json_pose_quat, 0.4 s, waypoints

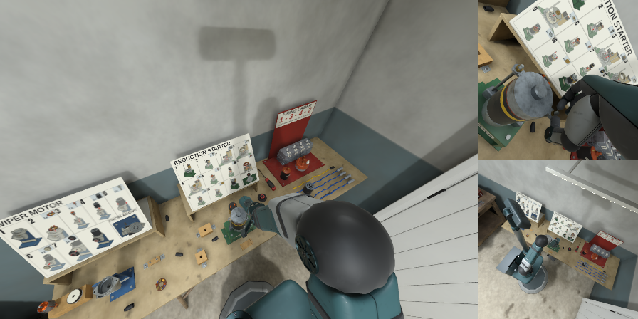R 160 494 220, 21 2 -98, -7 100 1, 7, tips 18 31 106, 18 63 108, 7 44 74. Base. Head 62 50. Camera -24 241 961, 30 57 -77, 88 -47 0
{"arm": {"position": [0.160, 0.494, 0.220], "rotation": [0.107, -0.033, 0.994, 0.007], "gripper": 0.007, "thumb": [0.018, 0.031, 0.106], "index": [0.018, 0.063, 0.108], "middle": [0.007, 0.044, 0.074]}, "base": [0.000, 0.000, 0.000], "head": [1.081, 0.871]}

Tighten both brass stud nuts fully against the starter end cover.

{"arm": {"position": [0.161, 0.494, 0.218], "rotation": [0.151, -0.071, 0.985, 0.049], "index": [0.018, 0.062, 0.108], "middle": [0.007, 0.044, 0.073]}}
